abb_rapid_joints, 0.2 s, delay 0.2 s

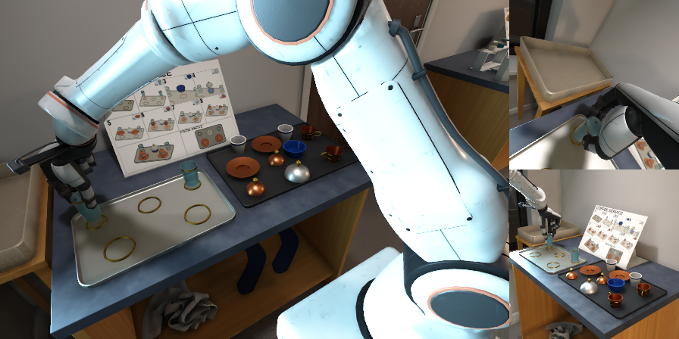R joints -38 32 88 -19 28 10, 639 450 897, 0 0 -100, 87 50 0, 37, tips 21 36 177, 34 94 178, 9 95 178, -14 61 80, -31 59 72. Torso joints 459. Base. Camera 20 311 1348, 69 -38 -62, -50 -87 -2
MoveAbsJ [-37.6,32.0,87.8,-19.0,27.5,10.1], vmax, fine, tool0;
g_MoveTo 36.9;
Set_thumb [21.2,36.3,176.6];
Set_index [34.3,94.1,178.4];
Set_middle [9.2,94.8,178.3];
Set_ring [-14.0,61.2,79.6];
Set_little [-31.0,59.3,71.9];
Set_torso [459.3];
Set_base [0.0,0.0,0.0];

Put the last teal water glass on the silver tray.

MoveAbsJ [-37.6,32.7,88.1,-18.8,26.3,10.7], vmax, fine, tool0;
g_MoveTo 22.0;
Set_thumb [22.5,52.7,172.7];
Set_index [32.9,85.5,176.4];
Set_middle [8.6,86.9,175.0];
Set_ring [-14.1,61.6,79.4];
Set_little [-30.2,58.9,72.3];
Set_base [-0.2,0.2,0.0];
